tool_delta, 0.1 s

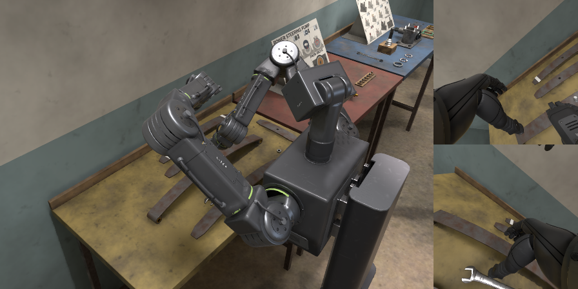R -35 884 1036, -8 99 -8, -70 0 71, 70, tips 13 -2 105, 18 80 106, 3 81 105, -10 81 102, -24 82 89. L -104 721 1034, 0 100 1, 79 0 -61, 71, tips 13 3 105, 18 -80 106, 3 -81 105, -10 -82 102, -24 -83 89. Base. Camera 1038, 0 61 79, 100 -1 0

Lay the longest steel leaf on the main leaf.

R501500504500500500492t500504500i500499500m500499500r500495500l500495502 L460507556499503504492t500496500i500501500m500501500r500505500l500505502
